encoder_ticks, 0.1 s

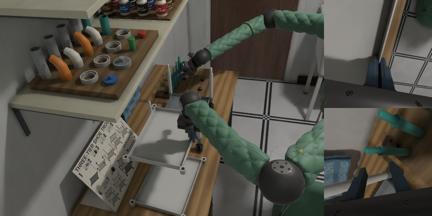R joints 68 49 -84 97 33 -46 -62, 947 -258 176, 75 13 -65, -47 -60 -65, 43. L joints 99 62 -105 114 -89 82 -41, 700 344 294, -1 0 -100, -100 4 1, 3. Torso joints 779. Base. Camera 446 1259 1298, 29 -70 -65, -95 -30 -10
2822,2606,1090,3147,2426,1522,1339,43,3171,2756,853,3345,1031,2980,1583,3,779,0,0,2048

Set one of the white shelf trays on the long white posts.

2820,2604,1066,3146,2351,1530,1298,43,3206,2736,868,3351,1063,3008,1610,0,778,0,0,2048
